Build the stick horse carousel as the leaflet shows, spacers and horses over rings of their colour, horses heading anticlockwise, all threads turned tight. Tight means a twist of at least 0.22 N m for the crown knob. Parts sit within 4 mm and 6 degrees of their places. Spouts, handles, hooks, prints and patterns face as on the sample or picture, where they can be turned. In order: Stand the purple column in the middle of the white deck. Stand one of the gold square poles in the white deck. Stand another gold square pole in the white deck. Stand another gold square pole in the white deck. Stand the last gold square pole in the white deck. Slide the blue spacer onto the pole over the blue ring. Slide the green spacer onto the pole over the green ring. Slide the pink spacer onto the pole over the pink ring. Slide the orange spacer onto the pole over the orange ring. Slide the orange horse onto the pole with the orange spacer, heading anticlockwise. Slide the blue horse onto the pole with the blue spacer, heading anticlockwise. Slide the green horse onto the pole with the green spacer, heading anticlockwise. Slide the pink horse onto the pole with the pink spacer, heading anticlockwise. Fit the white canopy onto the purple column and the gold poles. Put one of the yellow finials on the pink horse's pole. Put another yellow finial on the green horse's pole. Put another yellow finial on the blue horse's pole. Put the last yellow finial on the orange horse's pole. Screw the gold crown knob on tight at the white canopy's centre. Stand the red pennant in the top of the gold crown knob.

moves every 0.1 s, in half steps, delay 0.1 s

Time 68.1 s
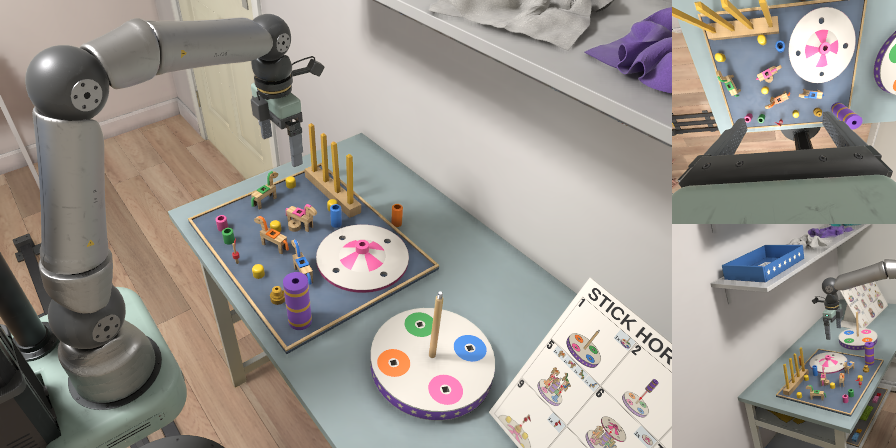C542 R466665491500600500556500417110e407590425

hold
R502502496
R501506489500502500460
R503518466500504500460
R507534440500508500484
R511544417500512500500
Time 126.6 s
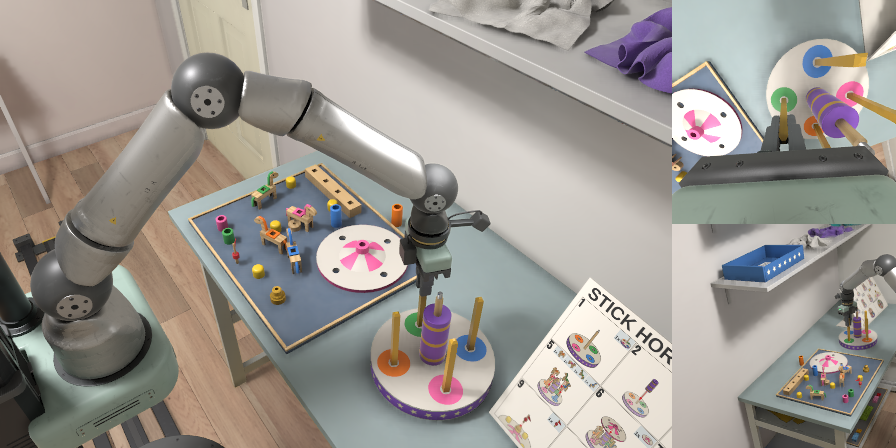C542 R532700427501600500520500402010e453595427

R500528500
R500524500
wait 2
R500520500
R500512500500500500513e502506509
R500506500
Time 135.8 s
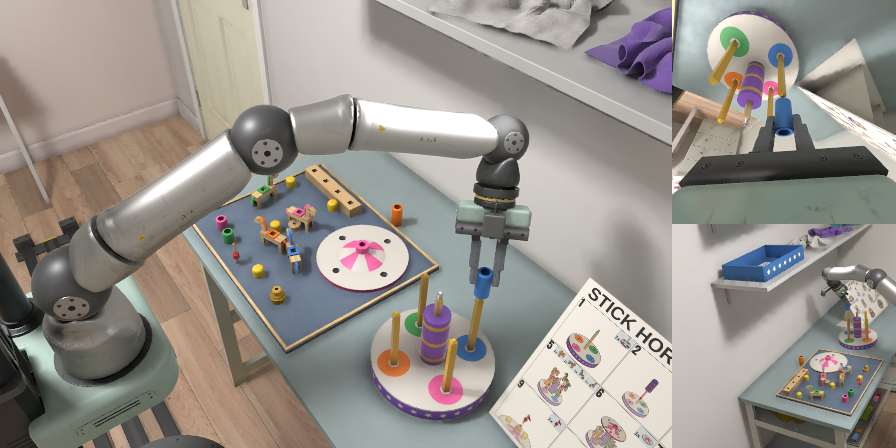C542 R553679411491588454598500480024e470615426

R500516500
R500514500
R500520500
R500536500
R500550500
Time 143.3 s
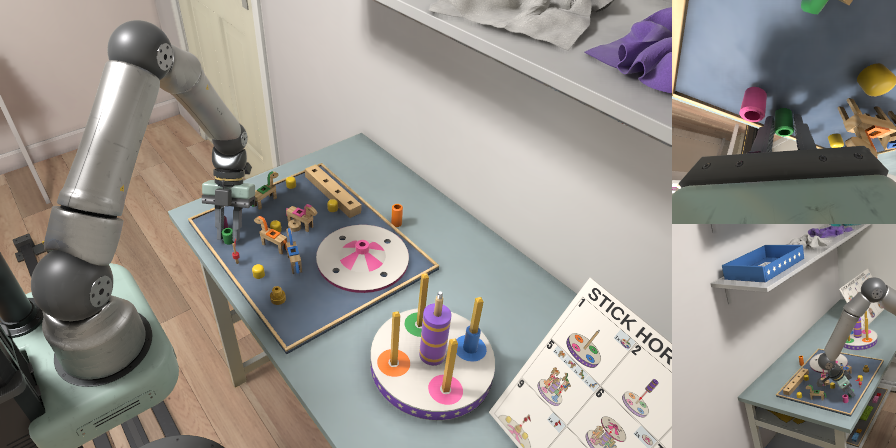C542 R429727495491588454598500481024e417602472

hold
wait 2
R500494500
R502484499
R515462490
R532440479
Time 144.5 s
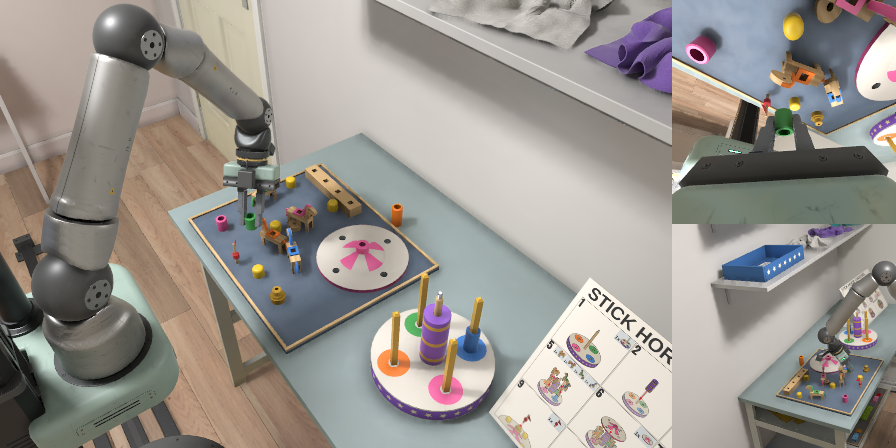C542 R446707483491589454598500480024e419589457

R592428438
R593430437
R593434437
R596438437
R598446433
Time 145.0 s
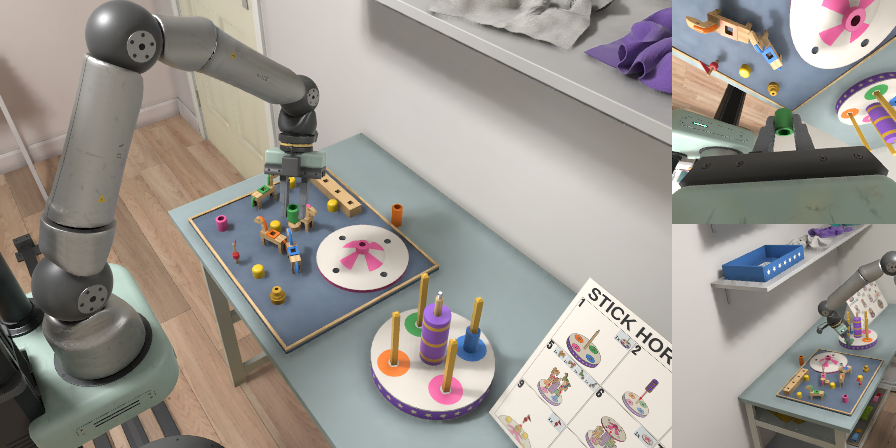C542 R471687466491588454598500480024e423583443

R602466429
R607484428
R610502428
R608510427
R608514427
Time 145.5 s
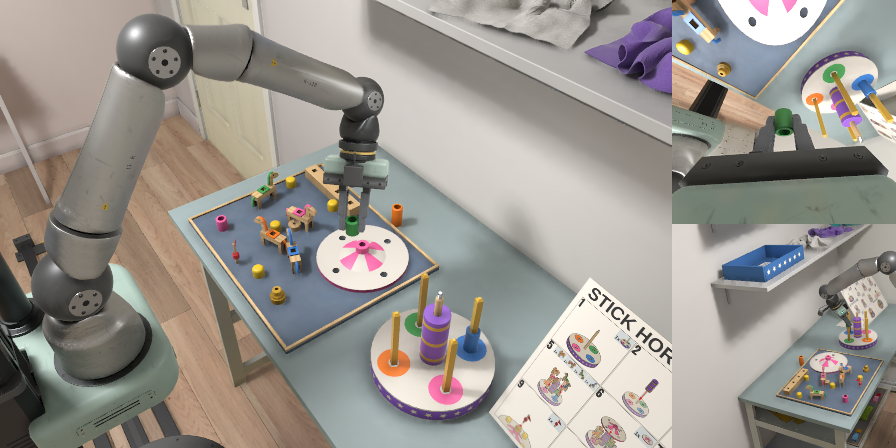C542 R503680445490588454598501480024e434586438

R608516430
R599516435
R586512443
R557508462
R527506482
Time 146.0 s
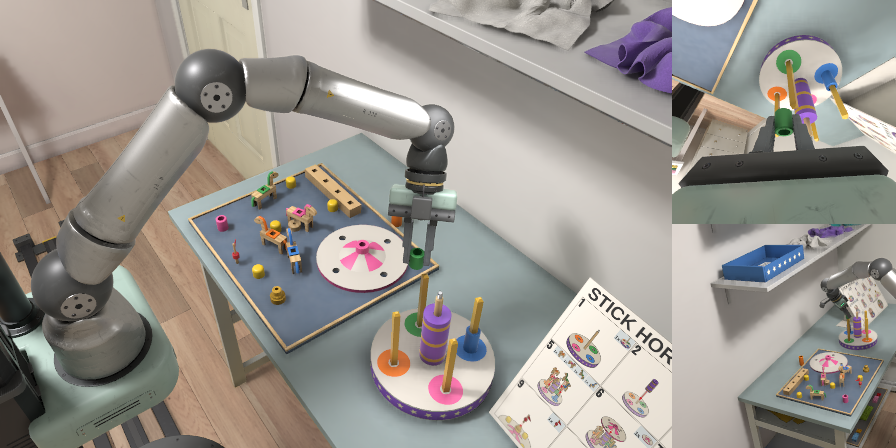C542 R529683427490588454598501480024e452598434

R509502495
R504500499
hold
R500500500
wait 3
R500508500
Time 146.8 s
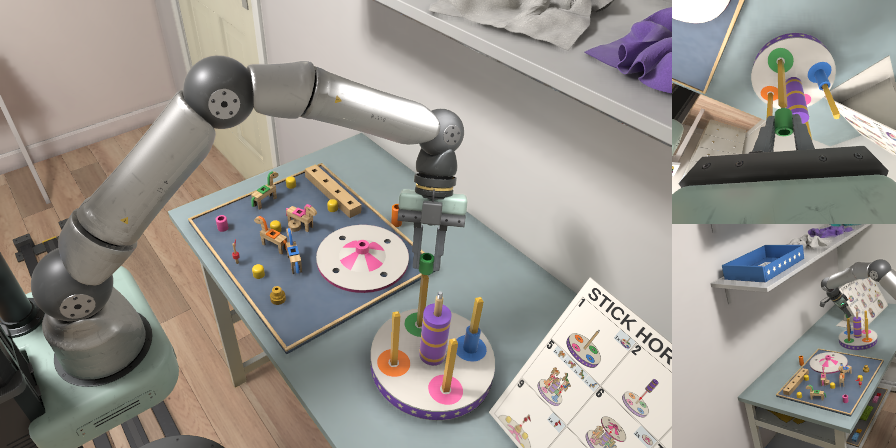C542 R532684426491588454598500481024e455600433

R500516500
R500516500e501504510
R500514500
R500516500
R500522500
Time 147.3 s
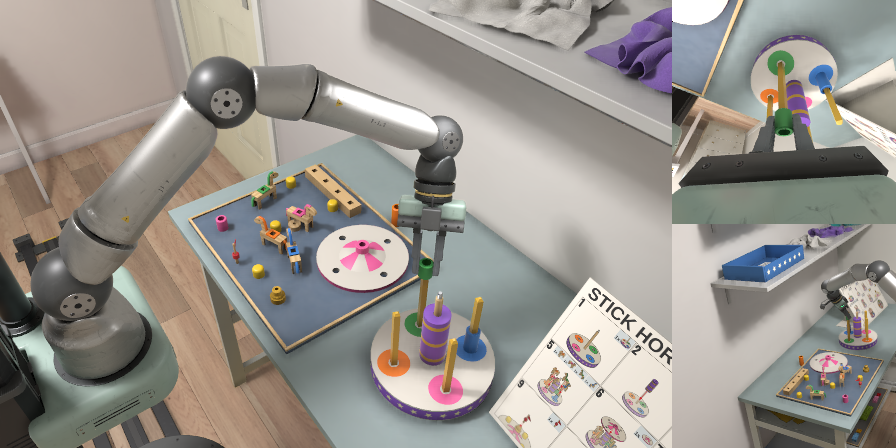C542 R532687426491588454598500481024e455601435

R500534500
R500548500
R500558500
R498560501
R498560501
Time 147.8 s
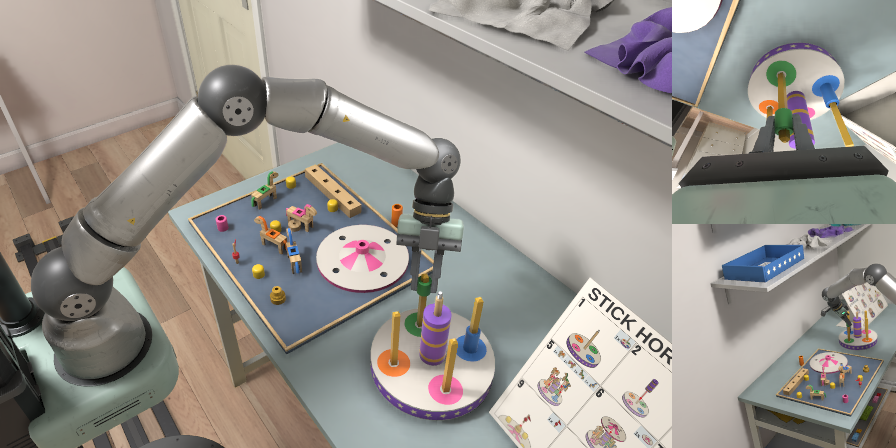C542 R532699426491588454598500480024e458605436

R500558500
R500558500
R500558500
R500554500
R500546500
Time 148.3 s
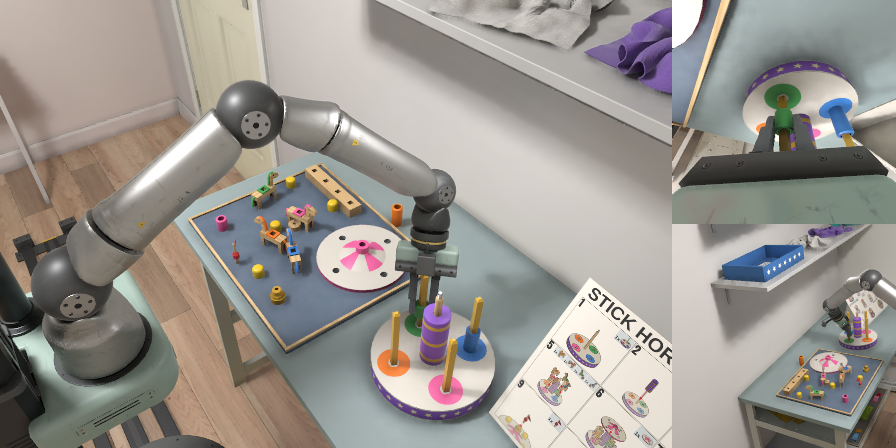C542 R531716426491588454598500480024e463612438

R500532500
R500518500
R500508500
hold
hold
R500502500500500500514
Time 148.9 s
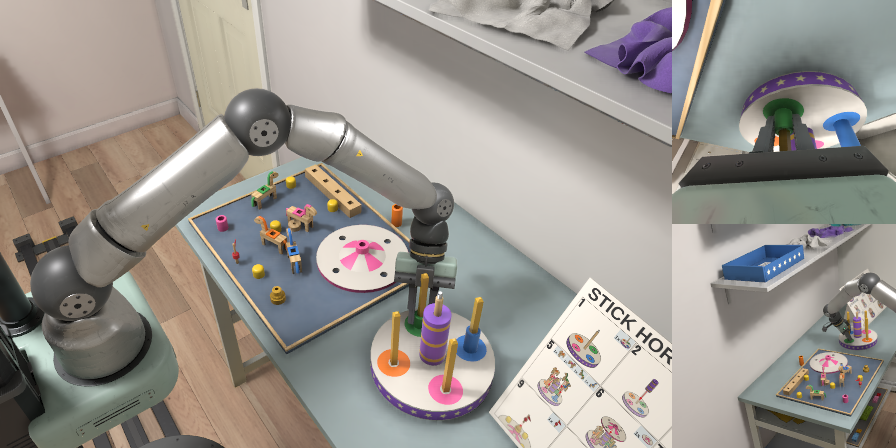C542 R531722426491588454598500480024e465616439

R500500500
hold
hold
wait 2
R500490500
R500474500
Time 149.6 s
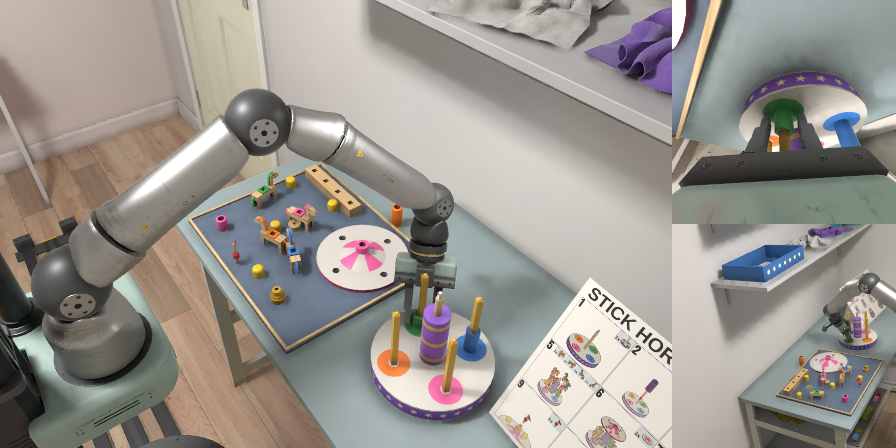C542 R531722426491588454598500480038e465616439

R500444500
R500414500500500500504
R500394500
R500390500
R493396504
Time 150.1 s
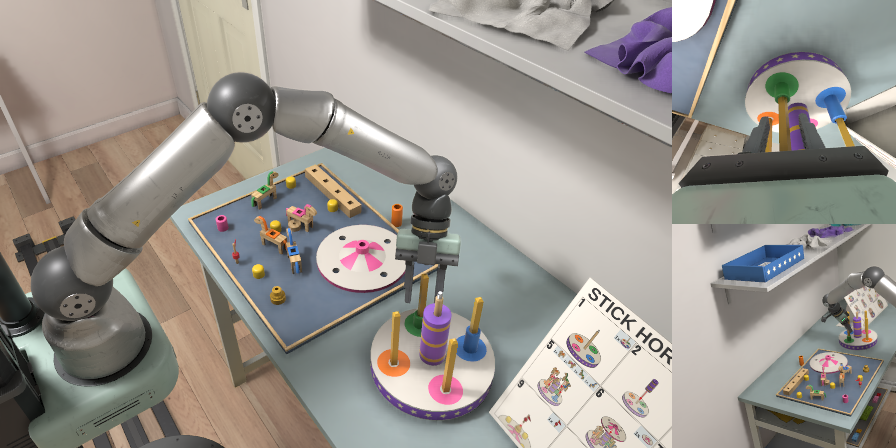C542 R531704426491588454598500481042e460607437

R481408508
R453440522500502500500
R423476533500506500500
R400500545498506501500
R388516553498508501500
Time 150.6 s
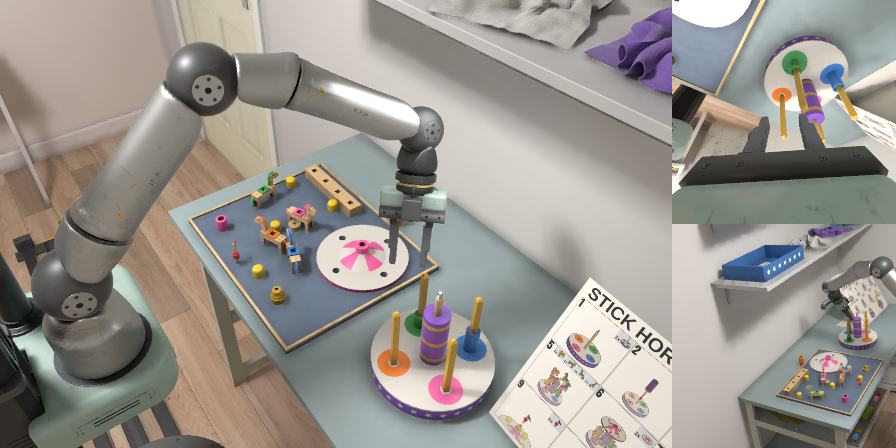C542 R521684430491589455598500479042e448594435

R385528556500508500500
R389534557500508500500
R391536560501506502500
R394538563501506502500
R397538564498508501500
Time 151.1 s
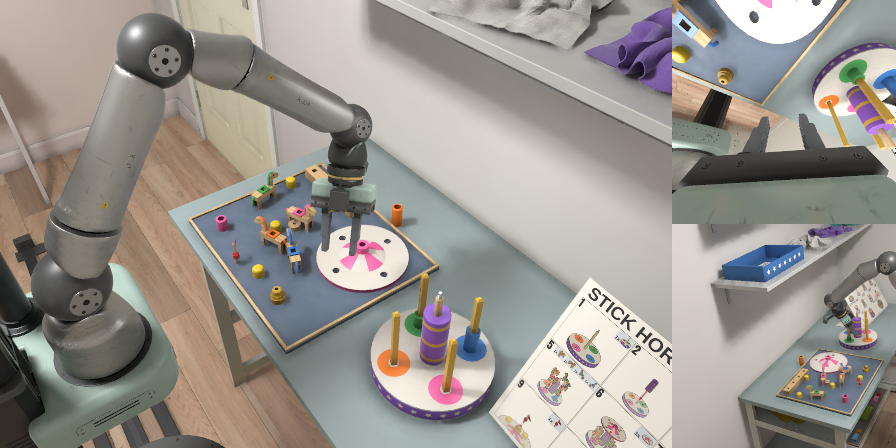C542 R494690444488588455596499473042e433586439

R399538570498508501500
R400538574501508502500
R403538577501508502500e471508540
R407538582501508502500
R409540585501506502500
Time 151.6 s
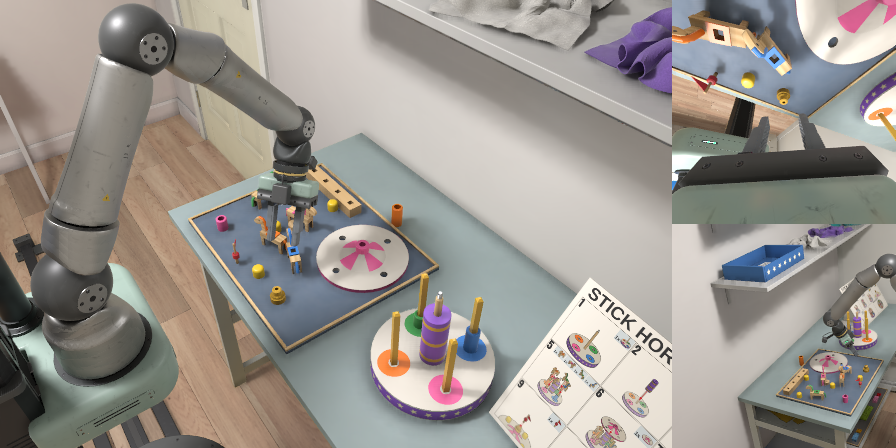C542 R465701463484588456594500466042e425586448

R412538585500506500500
R413538589500508500500
R416536592501508502500
R420536591501506502500
R423530586500506500500
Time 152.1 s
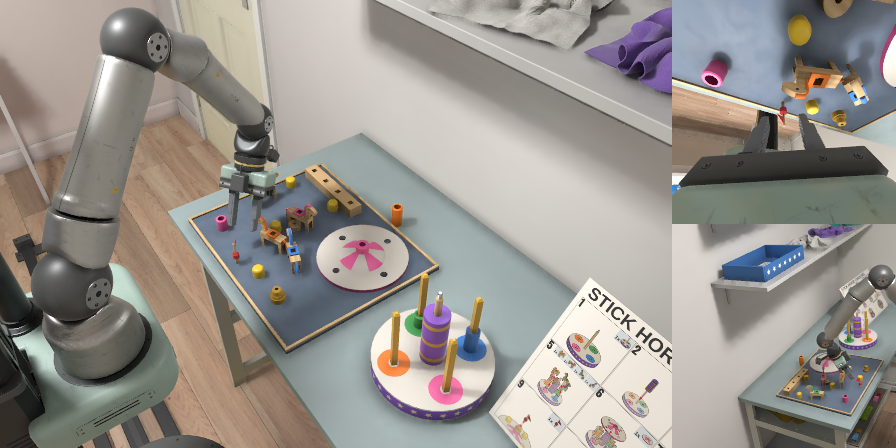C542 R441711486482588456592500460042e419593462

R433522575502506499500
R459514550503504500500
R481508524
R492502509
R497500505
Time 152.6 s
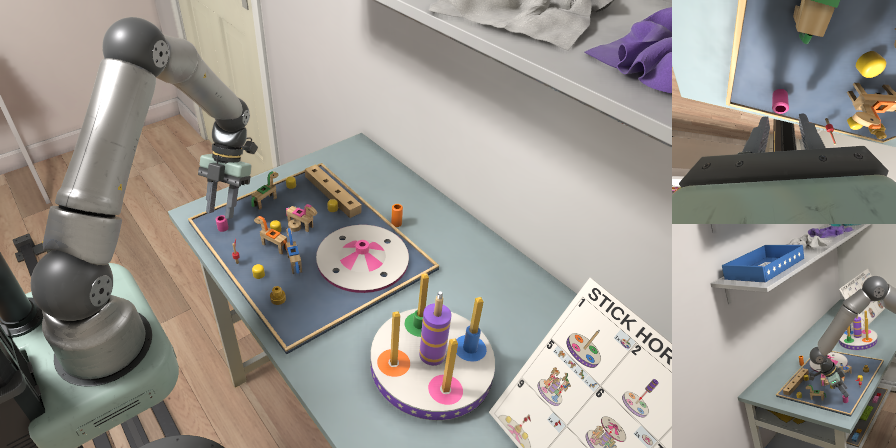C542 R424718505479588458590500456042e415600471

hold
hold
hold
R500508500500502500500
R502518499
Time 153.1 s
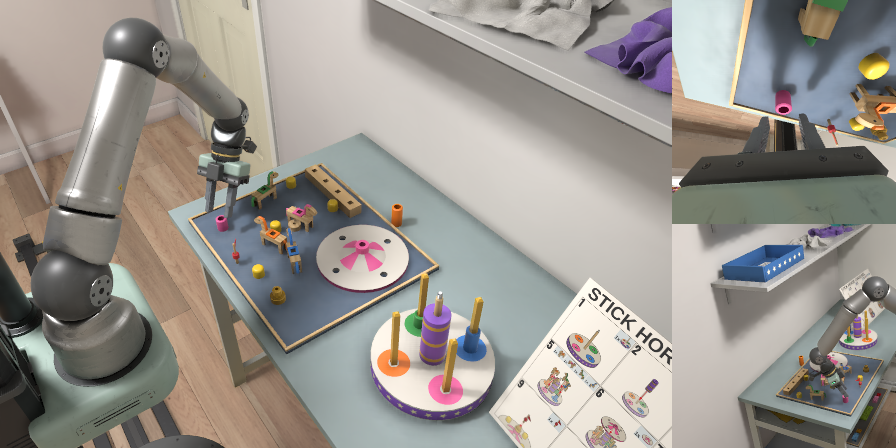C542 R423718506479588458590500456042e415601472

R502532499
R500540497
R500536500
R500522500
R500510500
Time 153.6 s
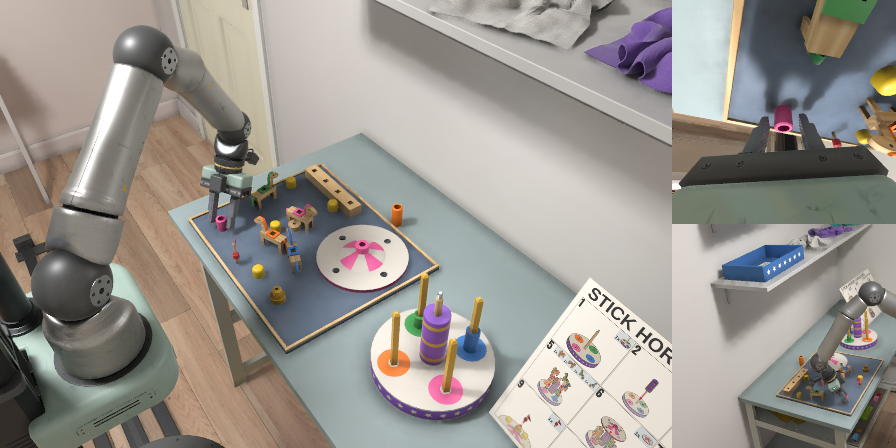C542 R424727506479588458589500455042e417605475

hold
hold
R500500500500500500460
R500500500500500500460
R500500500500500500473
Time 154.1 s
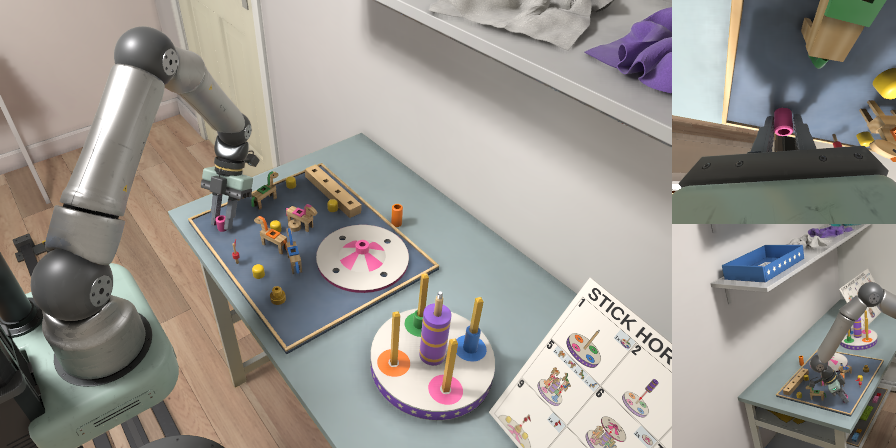C542 R424727506479588458589500455024e417606476

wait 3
R500496500
R502488499500502500500
R512472487500508500500
R526458472500514500500
R547446450500526500500
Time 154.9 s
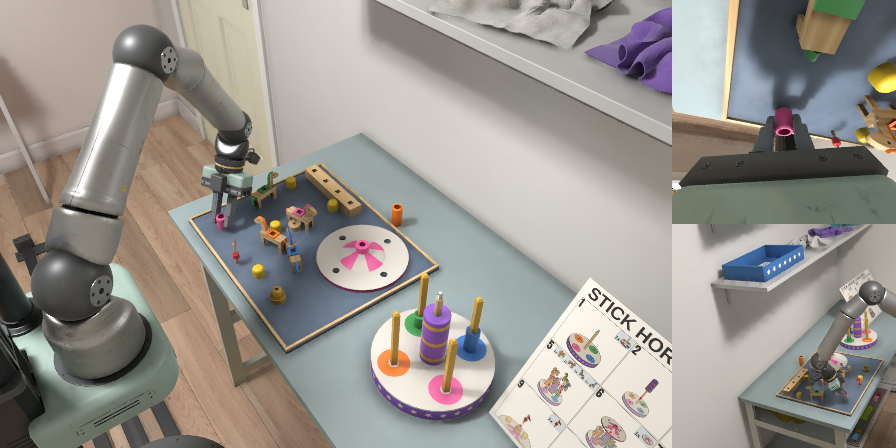C542 R425724505478588459588500453024e417604474

R563438431498536501500
R573436422498540501500
R575438421500540500500
R576440420500540500500
R578440421497540500500
